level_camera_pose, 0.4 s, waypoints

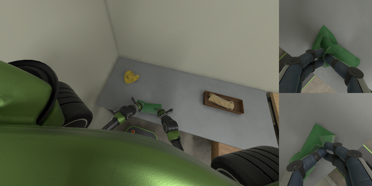R 185 867 212, 12 92 36, 53 25 -81, 0, tips 0 -6 146, 12 6 148, -12 1 146. L -2 868 270, 11 93 36, 89 -25 38, 0, tips 0 7 147, 12 -11 147, -12 -10 147. Base. Head 18 66. Camera 1804, 0 91 41, 100 0 0
R546717303512592536553525419000t500500500i500500500m500500500 L500717318511593536589475538000t500500500i500500500m500500500 B500500500 E500500

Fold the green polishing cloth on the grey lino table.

Rt500508496i500491497m500496498 Lt500489495i500508497m500507498 B501500500
